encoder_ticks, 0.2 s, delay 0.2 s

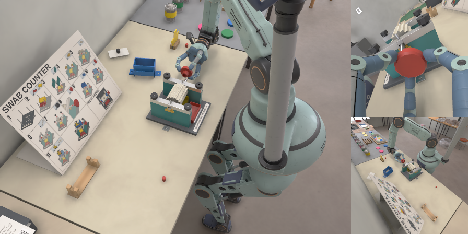R joints 44 53 106 48 102 -25, 285 -84 85, 1 100 -4, 51 -4 -86, 42, tips 0 -27 145, 26 15 146, -25 16 145. Torso joints 208. Base. Camera -44 876 1013, 23 -60 -77, -92 -39 2
2550,2652,3255,2599,3206,1760,42,0,-27,145,26,15,146,-25,16,145,208,0,0,2048

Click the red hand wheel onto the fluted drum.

2557,2667,3267,2583,3224,1746,27,0,11,120,-21,-13,104,22,-12,103,208,0,0,2048
